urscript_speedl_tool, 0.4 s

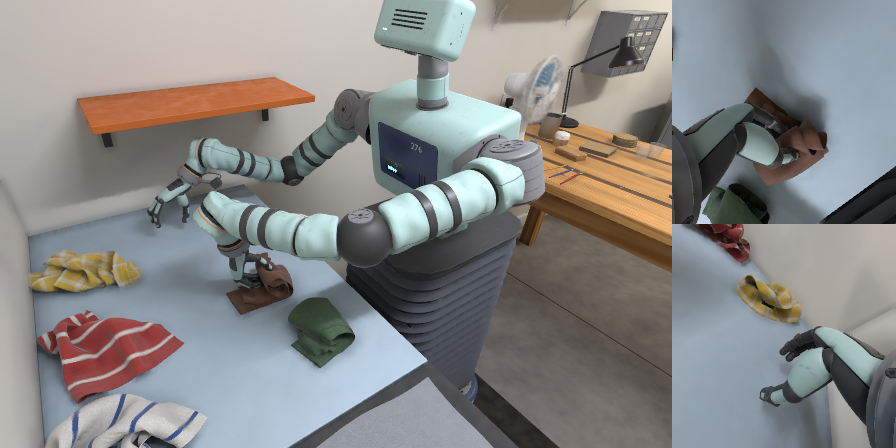R -412 573 897, -11 99 -8, -82 -14 -56, 53, tips 12 7 104, 18 72 105, 3 72 105. L -136 574 699, 69 57 44, 48 -82 31, 9, tips 12 -28 105, 18 -49 105, 3 -50 105. Base. Camera 1414, 2 53 85, 100 -3 0

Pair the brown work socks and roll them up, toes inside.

speedl(in_tool([0.000, 0.000, 0.000, 0.00, 0.00, 0.00]), a=5) # right
rq_move(88) # right
set_thumb([0.000, 0.000, 0.000]) # right
set_index([0.000, 0.000, 0.000]) # right
set_middle([0.000, 0.000, 0.000]) # right
speedl(in_tool([-0.015, -0.009, -0.006, 0.00, 0.00, 0.00]), a=5) # left
rq_move(255) # left
set_thumb([-0.002, 0.028, 0.011]) # left
set_index([0.002, -0.018, 0.005]) # left
set_middle([0.001, -0.011, 0.003]) # left
set_base([0.000, 0.000, 0.000])
